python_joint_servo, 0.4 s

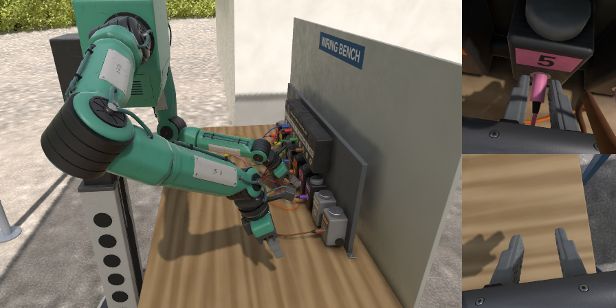R joints 18 81 -61 117 33 -41 59, 430 -454 174, 42 0 -91, 0 -100 0, 36. L joints 5 -9 -20 78 -28 -45 30, 612 46 58, 70 0 -71, 0 -100 -1, 22. Torso joints 904. Base. Camera 280 -1105 755, 6 90 -44, 100 -7 -2
right.servo_j([0.308, 1.422, -1.069, 2.040, 0.581, -0.717, 1.027])
right.gripper.move(0.036)
left.servo_j([0.081, -0.154, -0.344, 1.370, -0.485, -0.784, 0.528])
left.gripper.move(0.022)
torso.move(0.904)
base.move(0.000, 0.000, 0.000)

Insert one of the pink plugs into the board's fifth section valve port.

left.servo_j([0.067, -0.154, -0.347, 1.394, -0.490, -0.792, 0.527])
left.gripper.move(0.036)
